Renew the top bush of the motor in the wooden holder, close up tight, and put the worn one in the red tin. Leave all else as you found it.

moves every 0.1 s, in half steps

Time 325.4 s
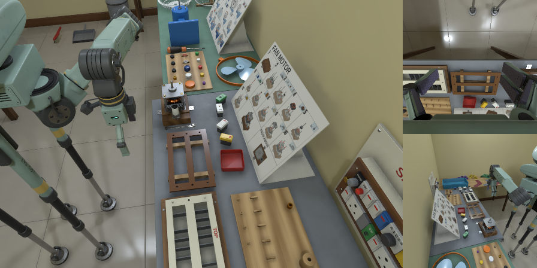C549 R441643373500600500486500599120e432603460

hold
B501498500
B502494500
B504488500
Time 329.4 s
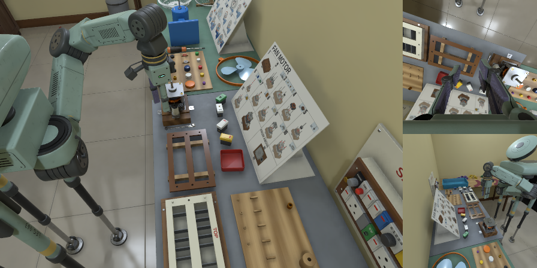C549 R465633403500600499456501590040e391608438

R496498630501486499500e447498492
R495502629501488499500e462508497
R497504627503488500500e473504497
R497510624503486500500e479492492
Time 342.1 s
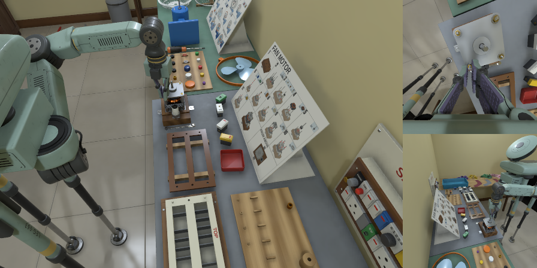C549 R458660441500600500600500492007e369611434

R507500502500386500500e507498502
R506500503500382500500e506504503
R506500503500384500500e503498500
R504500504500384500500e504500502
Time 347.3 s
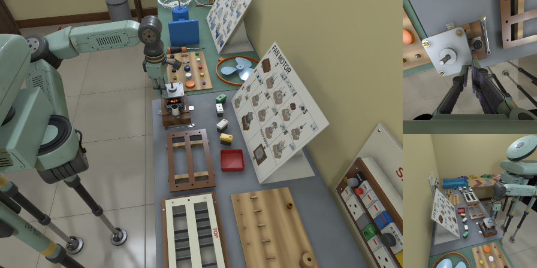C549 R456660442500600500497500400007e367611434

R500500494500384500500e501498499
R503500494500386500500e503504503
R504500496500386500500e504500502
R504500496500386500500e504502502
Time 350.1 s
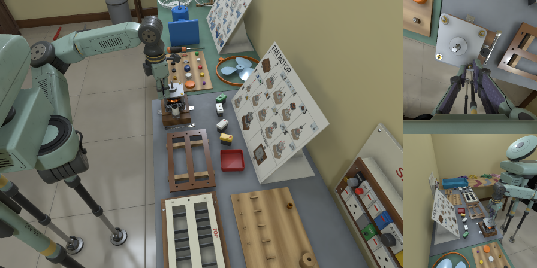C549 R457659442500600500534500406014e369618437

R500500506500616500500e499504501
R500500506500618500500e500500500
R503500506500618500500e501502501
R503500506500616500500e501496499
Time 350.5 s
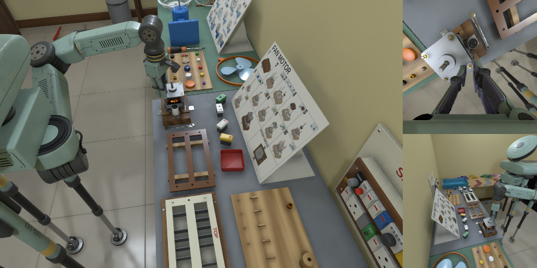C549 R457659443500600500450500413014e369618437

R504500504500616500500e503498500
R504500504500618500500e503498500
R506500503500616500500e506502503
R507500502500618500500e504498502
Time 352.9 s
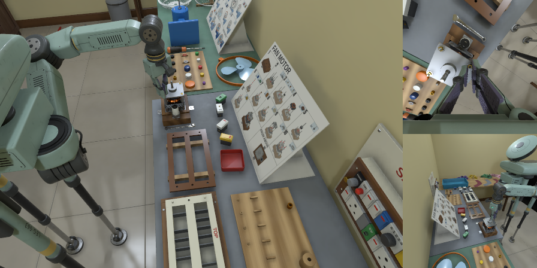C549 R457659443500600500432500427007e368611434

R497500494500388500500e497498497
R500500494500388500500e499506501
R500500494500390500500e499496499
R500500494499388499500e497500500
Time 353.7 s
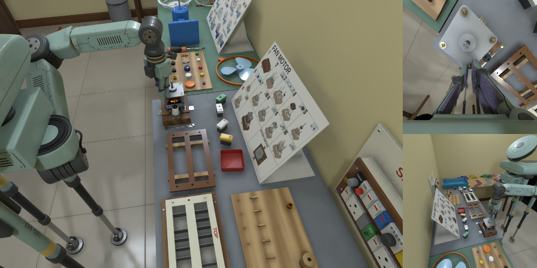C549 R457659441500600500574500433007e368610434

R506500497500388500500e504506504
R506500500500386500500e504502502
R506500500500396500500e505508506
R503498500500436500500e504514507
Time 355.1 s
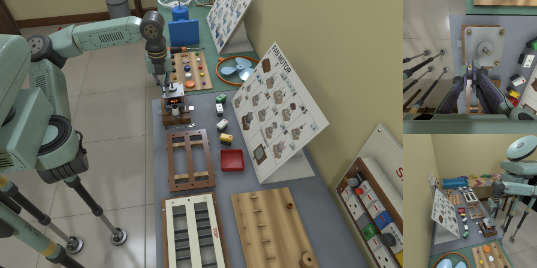C549 R460655441500600500599500510007e371611435

R565484498500576500500
R589500497500590500500
R602524497500596500500
R601546495501596499500
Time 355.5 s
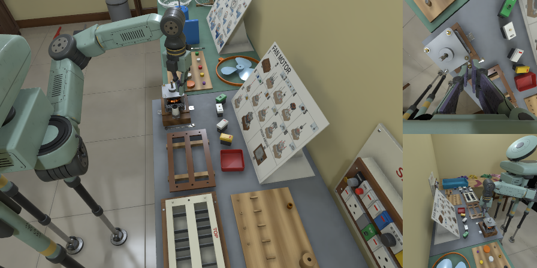C549 R477654440499600499586500449007e390615441

R589572497501586499500e576528512
R574588498501572499500e558528507
R551596500501558499500
R534598499500544497500
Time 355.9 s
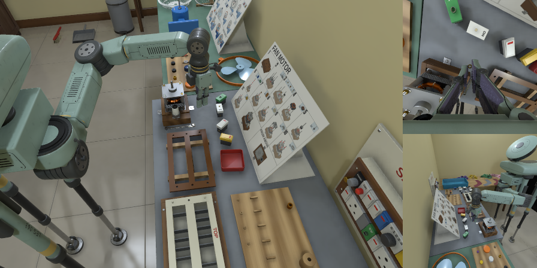C549 R494672439499600500545500411007e405624443

R518584499500530497500
R507564499501518499500
R500542500
R500528500500502497500
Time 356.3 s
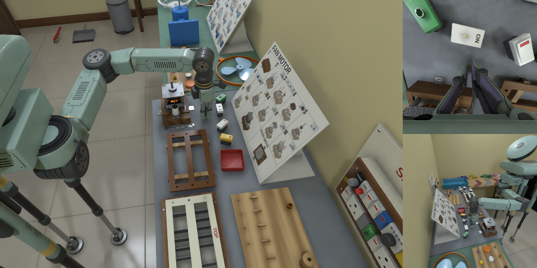C549 R496687439499600500531500405007e407631444

R499514501
R499504501500500500507
hold
hold
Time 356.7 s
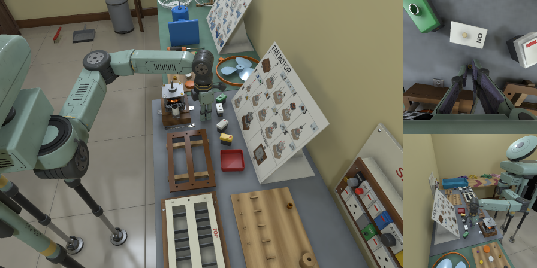C549 R496688439500600500530500405014e406632445

hold
hold
hold
R500492497
R500480497
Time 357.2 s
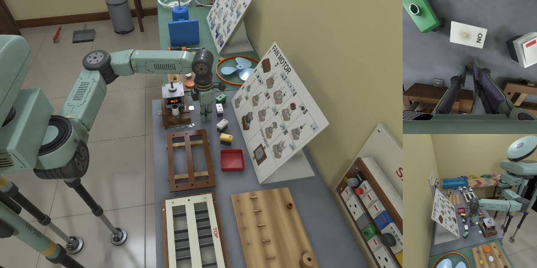C549 R496688439500600500531500405014e406632444

R500466500
R497458503
R491442502500502500500
R483424505500504500500
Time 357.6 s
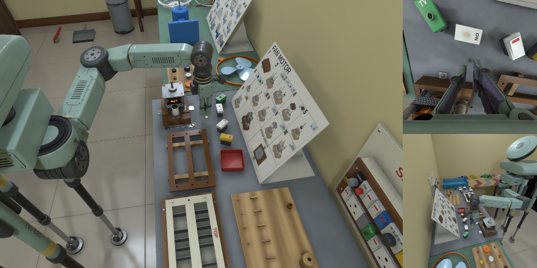C549 R495678439500600500530500405014e405627444

R469412507500508500500
R456410511500510500500
R440416514500510500500
R430430515499512501500
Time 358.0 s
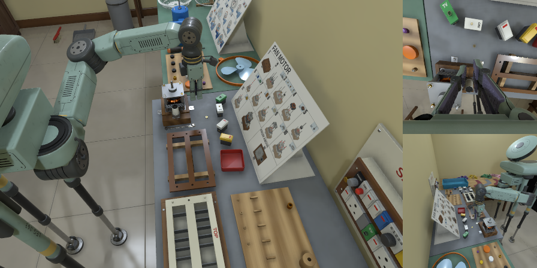C549 R486659441501600500524500403014e397618442

R428454516499514501500
R436480515499514501500e440476487
R461508508e460480488
R486520502501504501500
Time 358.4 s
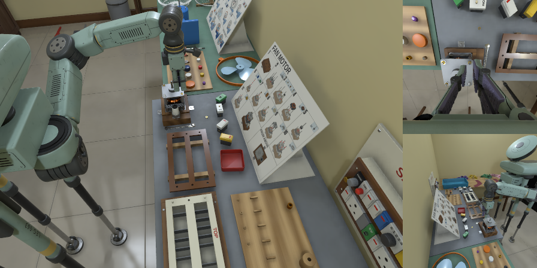C549 R473653444501600500515500401014e385614440

R500518500
hold
R500502500
hold
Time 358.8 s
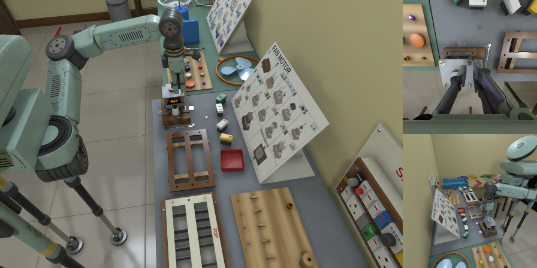C549 R473656444500600500514500401014e385615440

hold
hold
hold
R500508500
R500518500500498500500
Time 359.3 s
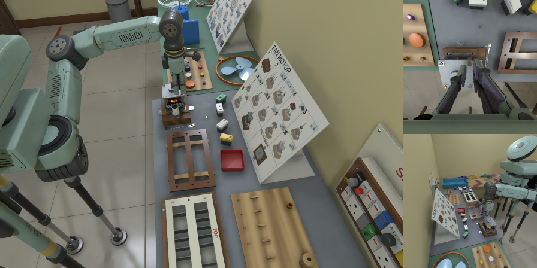C549 R473656444500600500514500401014e385615440

R501522501
R500518500
R500510500
hold
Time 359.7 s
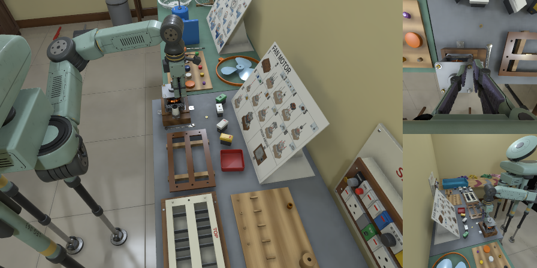C549 R473660444500600500515500401014e384617440

hold
R500500500500500500486
hold
hold
hold
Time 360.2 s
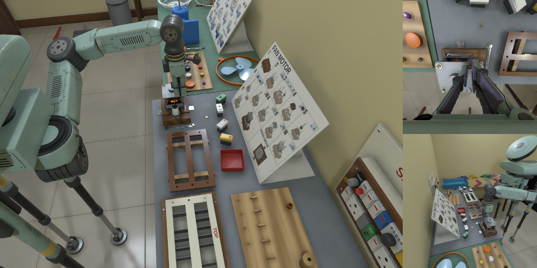C549 R473660444500600500515500401008e384617440

hold
hold
hold
hold
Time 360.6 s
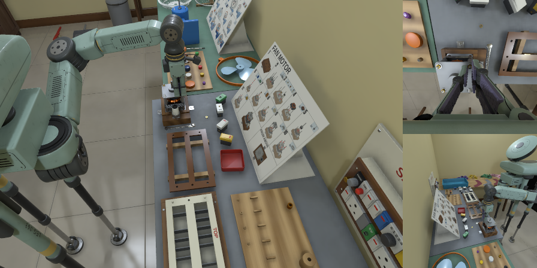C549 R473660444500600500515500401007e384617440

hold
hold
R501502499499474499500
R502502496499444499500
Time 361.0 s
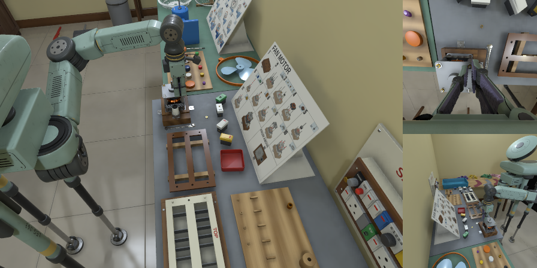C549 R473660444500600500522500403007e384616440

R502502496500420500500
R504502496499404501500
R504500496499398501500
R504500496500396500500e503490497
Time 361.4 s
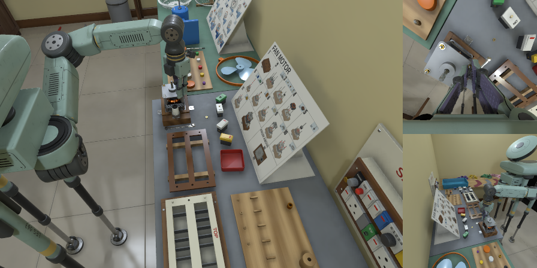C549 R474660443500600500579500438007e384610438

R506500497500396500500e504500502
R506500497500396500500e507502502
R507500499500396500500e506500500
R506500500500398500500e506506503
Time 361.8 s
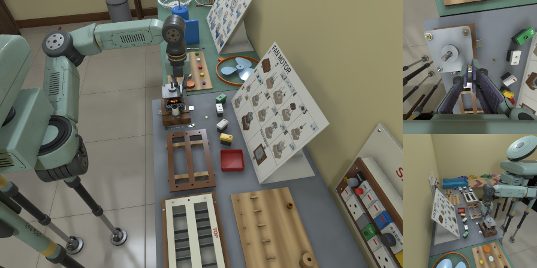C549 R475660443500600500599500513007e385610438

R507500502500398500500e506504503
R506500503500396500500e506496500
R506498503500398500500e504502502
R504498504500406500510
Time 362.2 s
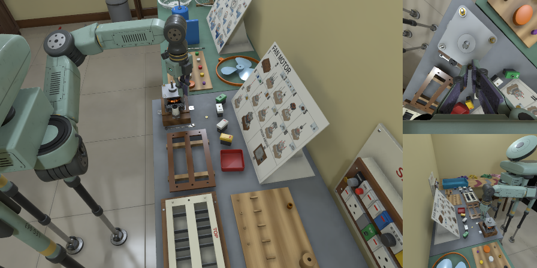C549 R476660444500600500562500579007e386610438

R503498503500440500507
hold
hold
hold
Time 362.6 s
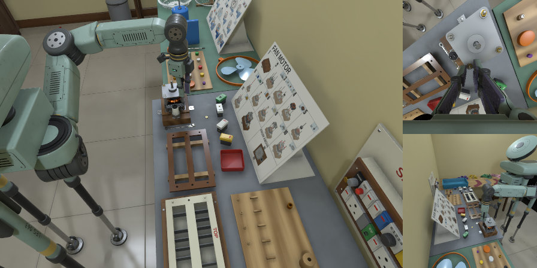C549 R476660444500600500539500592014e386609438

R496500501e494508503
R490500504500508500500
R491500502500548500500
R496500501500592500500
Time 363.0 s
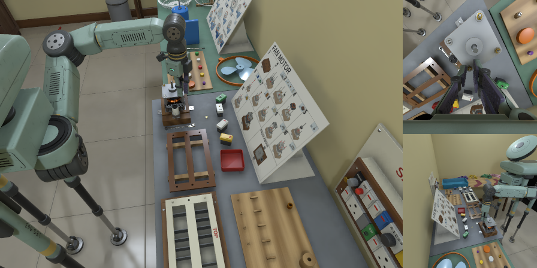C549 R475660445500600500553500585014e385611438

R500502500500612500500
R500502500500614500500
R500500500500614500500
R500500500500618500500e504512504
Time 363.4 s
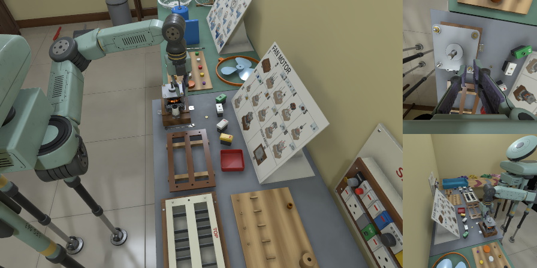C549 R475660445500600500599500516014e386618441

R500500500500616500500
R500500500500616500500e501504501
R500500500500616500500e499494499
R500500500501616499500
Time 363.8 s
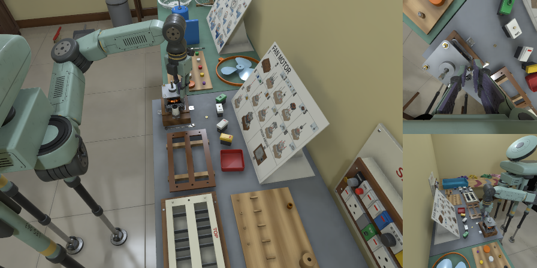C549 R475660445500600500576500435014e387618441

R500500500500616500500e497494497
R501502501500618500500
R500500500500616500500e500500500
R500500500500616500500e499494499
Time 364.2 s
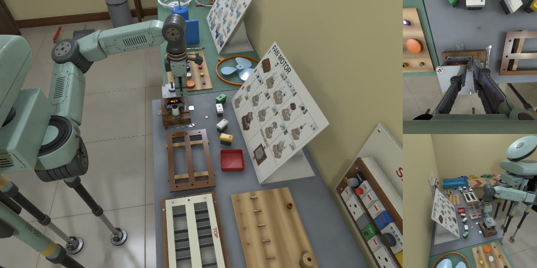C549 R475660445500600500498500400014e387619441

R500500500500616500500e500500500
R500500500500614500500e499496499
R500500500500612500500
R500498500500614500500e500500500
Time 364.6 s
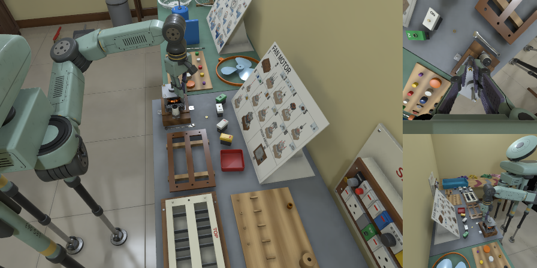C549 R475660445500600500430500429014e387619441

R500500500500616500500e499496499
R499500501500614500500
R500500500500614500500e500498500
R500502500500616500500e499496499
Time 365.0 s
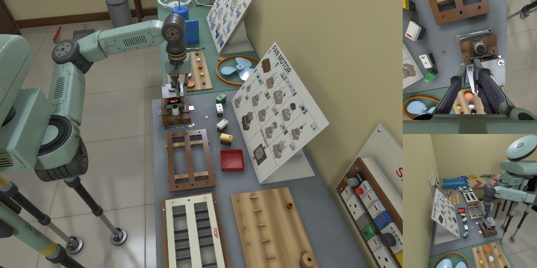C549 R475660445500600500400500508014e386619441

R500500500500616500500e500492497
R500500500500608500500e499496499
R494500497500568500500
R490500492500526500492
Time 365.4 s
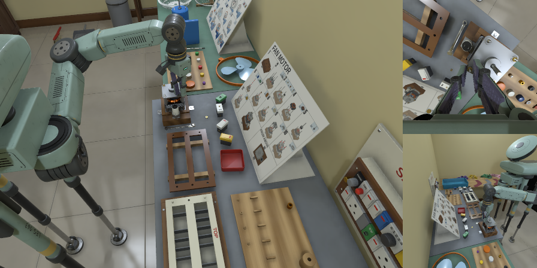C549 R474660445500600500436500577014e386619441

hold
hold
hold
hold
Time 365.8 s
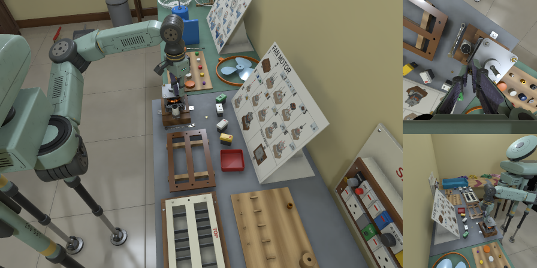C549 R473660444500600500440500580008e385619441

hold
R500500500500492500497
R503500497500452500500
R504500496500408500500
